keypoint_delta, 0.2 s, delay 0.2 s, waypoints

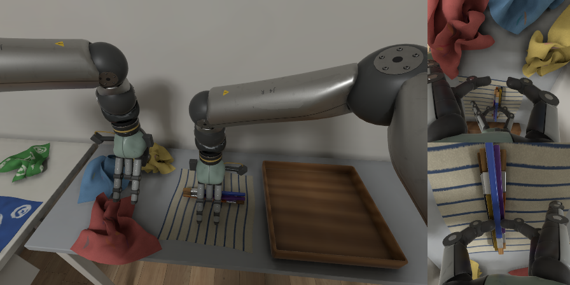R -7 529 376, 0 100 -4, -9 -4 -99, 8, tips 0 -15 129, 23 90 139, 0 10 131, -23 92 138. L -204 445 392, -1 100 0, 10 0 99, 24, tips 0 22 129, 23 -101 131, 0 -20 130, -23 -102 129. Base. Camera 551, 0 66 76, 100 0 0

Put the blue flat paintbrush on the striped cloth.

R500500500500500504500500495t500499500i500501499m500501500r500500500 L501500500499500504498500495t500500500i500498498m500500500r500500500 B500500500
